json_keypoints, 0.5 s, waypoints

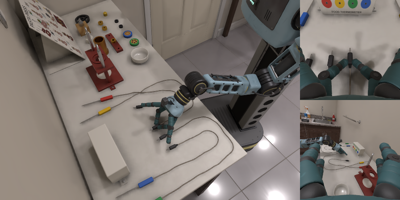R 542 -240 347, 13 99 -7, 97 -11 20, 112, tips 19 -66 131, 19 66 131, -19 66 131, -19 -66 131. L 577 231 38, 74 24 -63, 31 -95 0, 112, tips 19 92 115, 19 -92 115, -19 -11 129, -19 12 130. Base. Camera 647 591 757, -8 -55 -83, -97 22 -5
{"right": {"points": [526.9, -358.4, 355.5, 478.4, -232.2, 334.2, 606.6, -247.2, 360.3], "thumb": [18.6, -65.8, 131.2], "index": [18.6, 65.7, 131.2], "middle": [-18.6, 65.7, 131.2], "ring": [-18.6, -65.7, 131.2]}, "left": {"points": [488.5, 202.6, 113.7, 597.8, 168.8, 38.5, 557.1, 294.1, 38.5], "thumb": [18.6, 92.2, 115.1], "index": [18.6, -91.8, 115.3], "middle": [-18.6, -10.9, 129.5], "ring": [-18.6, 11.6, 129.8]}, "base": [0.0, 0.0, 0.000]}

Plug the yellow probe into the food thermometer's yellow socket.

{"right": {"points": [527.8, -357.4, 355.5, 479.3, -231.3, 333.8, 607.4, -246.2, 360.1]}, "left": {"points": [571.9, 259.1, 143.2, 681.2, 225.6, 67.9, 640.4, 350.8, 68.1], "thumb": [18.6, 92.1, 114.6], "index": [18.6, -91.8, 115.6], "middle": [-18.6, 8.0, 119.5], "ring": [-18.6, -8.3, 120.0]}, "base": [0.4, -0.3, 0.000]}
